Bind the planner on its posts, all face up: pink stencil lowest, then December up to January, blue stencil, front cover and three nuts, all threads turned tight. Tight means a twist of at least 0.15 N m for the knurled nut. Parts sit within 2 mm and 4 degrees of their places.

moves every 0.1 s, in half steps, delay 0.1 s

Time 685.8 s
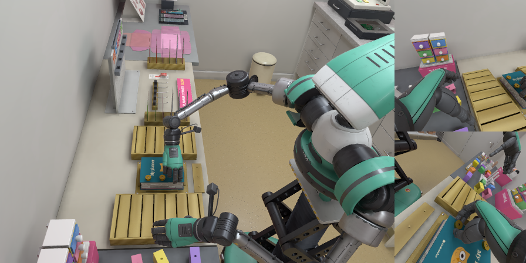C541 R503740457500600500515500401020t515531625i523566625m506566625r490540566l479539560e562672528 L505707383492583555599500515096t515512623i521394624m504394625r487393622l472396602e605711342

Rt502520492i499488497m500488496l501500497
Rr500500497
R500500500500526500500t502519493i499489497r500500497l501501498
R502500501502566501500m499490496l501500498
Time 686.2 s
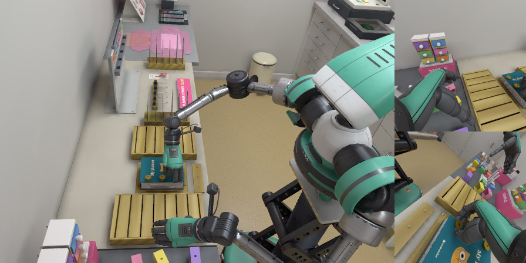C541 R503740457500600500507500400015t516533624i524563625m507563625r490540562l479540556e563672529 L505707383492583555599500515096t515512623i521394624m504394625r487393622l472396602e605711342

R504500501502586501500t501514495i498493498m499493497r500500497l500500498
R502500501500584500500t502515495i498492498m499492497r500500497l500500498
R502502501500576500500t502517494i498491497m500491496l500500498
R502502501500572500500t503519493i498490497m500490496r500501497l500501498
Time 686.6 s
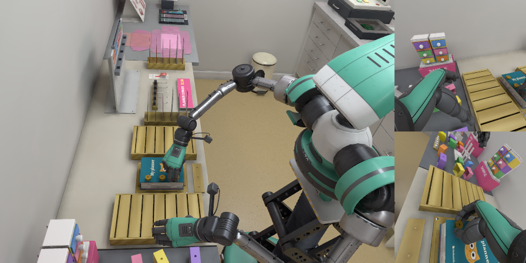C541 R503740457500600500449500414015t515533623i524563625m506563625r490540559l479540554e569668538 L505707383491583555599500515096t515512623i521394624m504394625r487393622l472396602e605711342

R502502501500572500500l500501498
R502500501500570500500
R502500501502576501500r500501499l500501499
R501502498502590501500
